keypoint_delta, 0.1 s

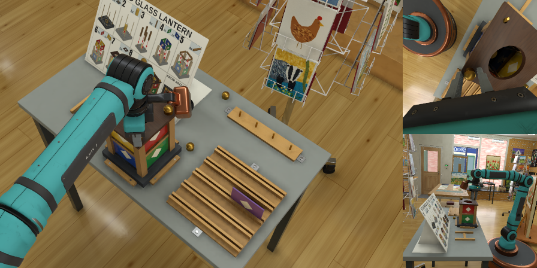R -123 958 641, 0 100 0, -8 0 100, 33. Camera 1172, 3 83 56, 100 -4 0

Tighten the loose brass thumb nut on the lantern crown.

R499500500528500510474500490
